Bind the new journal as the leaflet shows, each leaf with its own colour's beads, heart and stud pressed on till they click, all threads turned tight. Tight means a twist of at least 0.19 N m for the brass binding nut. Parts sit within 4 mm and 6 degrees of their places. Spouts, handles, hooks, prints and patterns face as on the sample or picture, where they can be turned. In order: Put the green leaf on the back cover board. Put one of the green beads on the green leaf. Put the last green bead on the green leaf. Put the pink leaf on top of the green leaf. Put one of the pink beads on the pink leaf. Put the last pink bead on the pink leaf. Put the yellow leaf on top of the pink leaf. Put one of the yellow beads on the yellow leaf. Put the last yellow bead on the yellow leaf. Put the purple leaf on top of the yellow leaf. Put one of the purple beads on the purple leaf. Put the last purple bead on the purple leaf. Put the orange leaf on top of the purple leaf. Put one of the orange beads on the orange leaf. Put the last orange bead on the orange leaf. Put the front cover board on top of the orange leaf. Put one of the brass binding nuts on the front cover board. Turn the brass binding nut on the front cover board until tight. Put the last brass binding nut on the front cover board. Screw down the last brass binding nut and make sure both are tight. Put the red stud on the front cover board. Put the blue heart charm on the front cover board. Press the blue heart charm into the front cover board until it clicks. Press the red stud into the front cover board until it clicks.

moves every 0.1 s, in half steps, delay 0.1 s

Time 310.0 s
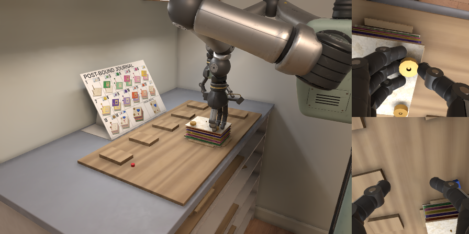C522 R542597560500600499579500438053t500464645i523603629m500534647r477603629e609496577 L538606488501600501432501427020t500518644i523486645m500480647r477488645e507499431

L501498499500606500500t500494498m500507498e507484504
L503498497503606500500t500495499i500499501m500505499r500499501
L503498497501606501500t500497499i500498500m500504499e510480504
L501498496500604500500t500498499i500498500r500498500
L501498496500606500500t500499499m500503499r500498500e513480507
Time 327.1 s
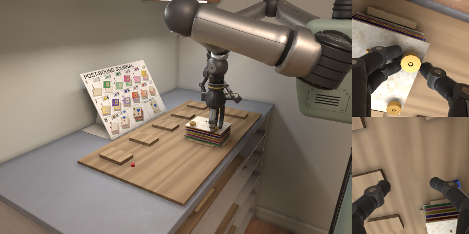C522 R542597560500600499579500438053t500464645i523603629m500534647r477603629e609495577 L536606489502600501468501405022t500521645i523481646m500481647r477400632e504505429

L501498499500502500500t500501500i500504500m500501500
L501498499500504500500t500501500i500505500
hold
L503500497501502501500i500505500
L501500496501502501500i500505500
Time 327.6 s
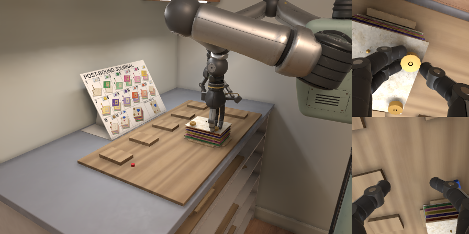C522 R542597560500600499579500438053t500464645i523603629m500534647r477603629e609495577 L536606489501600501466502406022t500521645i523488647m500482647r477398630e504505429

L501500496500502500500i500505500
L500500497500504500500t500493498i500504498m500506498
Lt500481492i500513493m500516494r500502501
L500500497500502500500t500470485i500522488m500525489r500505504
L500498497500506500500t500475488i500519491m500522491r500508506
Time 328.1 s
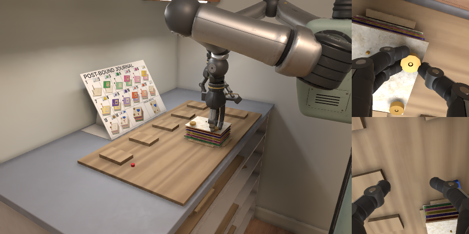C522 R542597560500600499579500438053t500464645i523603629m500534647r477603629e609495577 L536606489501600501463502407016t500517644i523491645m500483646r477404635e504505429

L501498499500528500500t500479490i500516493m500520492r500506505
L503498500500550500500i500515493r500504503e507488507
L503498500500558500500m500521491
L504498499501560501500r500501501
L504498499501560501500
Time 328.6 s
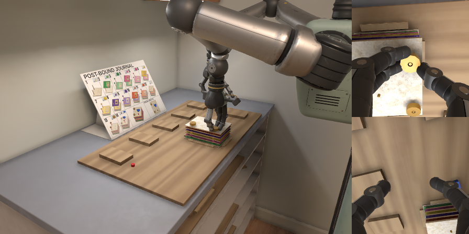C522 R542597560500600499579500438053t500464645i523603629m500534647r477603629e609496577 L536606489501600501429502430016t500517644i523491645m500483647r477410639e505503430

L504498499500560500500t500478489i500516492m500522490r500501501
L504498499499560501500t500475487i500519491m500525489e507486510
L504498499499560501500i500518491m500524489
L504498499500562500500
L504498499501560501500t500472484i500520489m500527487
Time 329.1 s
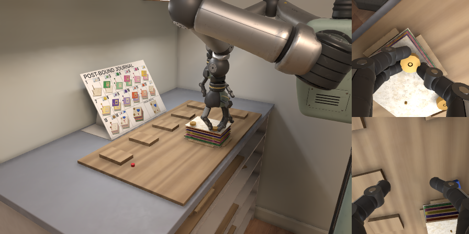C522 R542597560500600499579500438053t500464645i523603629m500534647r477603629e609495577 L537606490502600501402502480016t500517644i523492645m500483646r477411640e506500432

L504498496501560501500t500477488i500516492m500523490r500501500e507486504
L504498496500560500500t500479490i500514493m500521491
L504498496500560500500t500478489i500515493m500522490r500502501
L504498496501560501500t500475487i500518491m500525489r500504502
L503498494501560501500t500472485i500520490m500527487r500505503
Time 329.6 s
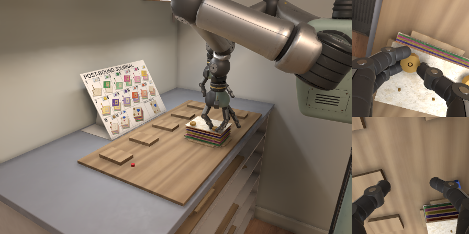C522 R542597560500600499579500438053t500464645i523603629m500534647r477603629e609495577 L538606490501600501407501536016t500517644i523492645m500483646r477414641e508497433

L503498494501556501500t500471483i500521489m500528486e508486503
L501498496500536500500t500473486i500519491m500526488r500504502
Lt500471483i500520489m500528486r500502501
hold
Lr500501500
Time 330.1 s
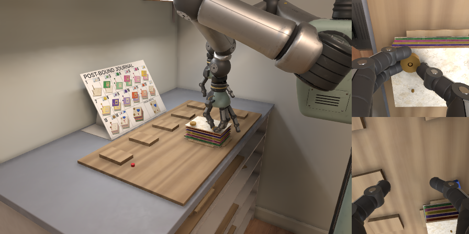C522 R542597560500600499579500438053t500464645i523603629m500534647r477603629e609496577 L539606490502600501420501560015t500516644i523492645m500483646r477419644e509495433

Lt500471484i500520490
hold
Lr500503501
hold
hold
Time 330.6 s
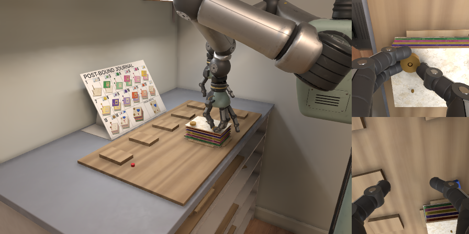C522 R542597560500600499579500438053t500464645i523603629m500534647r477603629e609496577 L539606490502600501420501560015t500516644i523492645m500483646r477422645e509495433

hold
hold
hold
hold
L501498496501524501500
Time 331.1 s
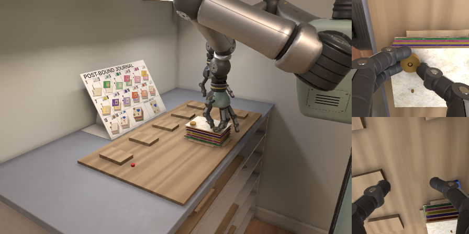C522 R542597560500600499579500438053t500464645i523603629m500534647r477603629e609496577 L539606490502600501421501561015t500516644i523492645m500483646r477422645e509495433

L503498494501546501500
L503498494501556501500
L501498493501554501500
L500498494501532501500
L500498497500512500500
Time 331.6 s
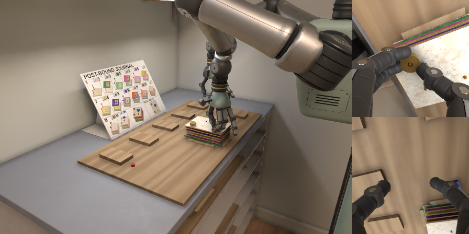C522 R542597560500600499579500438053t500464645i523603629m500534647r477603629e609496577 L539606489501600501450500587015t500516644i523492645m500483646r477422645e510493433

L500498497
hold
hold
hold
hold
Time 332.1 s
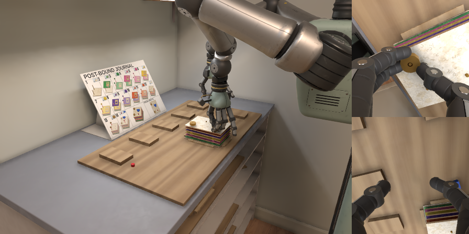C522 R542597560500600499579500438053t500464645i523603629m500534647r477603629e609496577 L539606489502600501451500587015t500516644i523492645m500483646r477422645e510493433

L501498496501522501500
L501498496501546501500e508484503
L500498494501556501500
L500498494501552501500
L500498494500532500500
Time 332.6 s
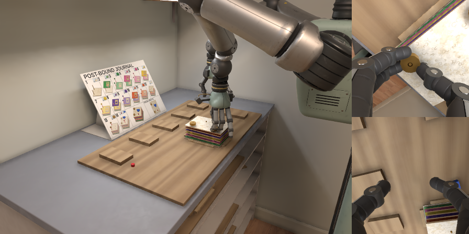C522 R542597560500600499579500438053t500464645i523603629m500534647r477603629e609496577 L539606488501600501489499599015t500516644i523492645m500483646r477422645e512490434

L500498497500512500500
hold
hold
L501498496501524501500m500529485
L500498494503546500500
